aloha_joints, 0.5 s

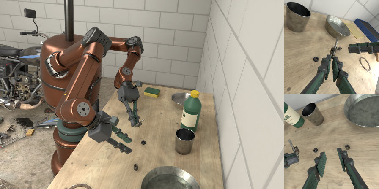R joints 128 41 126 97 86 87 66, 599 -590 103, 53 35 -77, 27 -93 -23, 36. L joints 110 8 -90 83 40 -33 99, 593 -438 100, 43 -75 -51, -70 -63 34, 8. Torso joints 286. Camera 782 -1191 713, -18 84 -51, 97 23 3
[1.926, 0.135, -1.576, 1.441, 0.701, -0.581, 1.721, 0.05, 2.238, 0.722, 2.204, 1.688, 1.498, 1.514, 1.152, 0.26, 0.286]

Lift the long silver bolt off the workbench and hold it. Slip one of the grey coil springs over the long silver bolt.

[1.879, 0.122, -1.621, 1.461, 0.442, -0.704, 1.780, 0.00, 2.165, 0.633, 2.177, 1.674, 1.563, 1.346, 1.093, 0.26, 0.287]
